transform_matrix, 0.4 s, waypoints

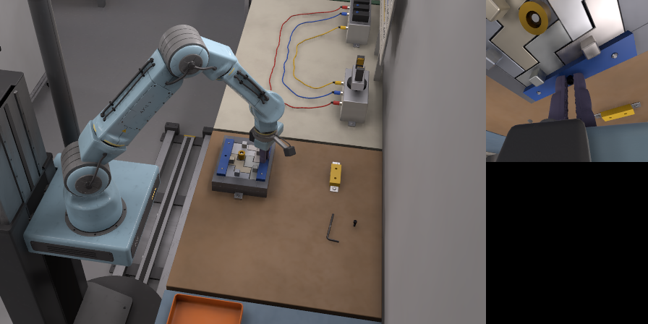R 490 248 916, 0 0 -100, 36 93 0, 9. Base. Camera 611 -1035 2163, -10 71 -70, 99 16 2
matrix: -0.933 0.360 0.001 0.490 0.360 0.933 -0.003 0.248 -0.002 -0.002 -1.000 0.916; gripper: 0.009
base: 0.000 0.000 0.000

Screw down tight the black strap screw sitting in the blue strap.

matrix: -0.417 0.909 0.000 0.488 0.909 0.417 0.000 0.250 0.000 0.000 -1.000 0.916; gripper: 0.000
base: 0.000 0.001 0.000
